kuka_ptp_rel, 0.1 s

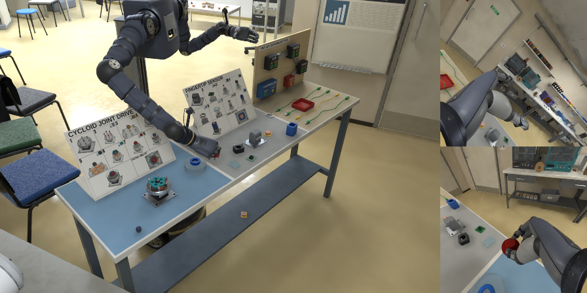R joints 10 79 -48 81 -20 23 134, 462 -455 157, 9 58 -81, 99 -15 1, 11, tips 15 29 124, 15 65 126, 7 45 63, -10 43 56, -22 42 50. L joints -9 31 7 138 57 -37 71, 462 164 465, 35 -93 -7, -94 -35 -6, 96, tips 15 12 123, 21 -106 124, 4 -106 125, -13 -107 122, -28 -104 102. Torso joints 936. Base. Camera 780 -1581 963, -21 80 -56, 97 25 1

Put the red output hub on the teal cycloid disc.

R: PTP_REL {A1 0.04, A2 0.00, A3 -0.03, A4 0.03, A5 -0.05, A6 -0.03, A7 0.05}
R: GRIP(0.0)
L: PTP_REL {A1 -0.01, A2 0.03, A3 0.01, A4 -0.03, A5 0.06, A6 0.03, A7 -0.03}
SET_base({forward 0.0, left 0.0, turn_left -3.04})
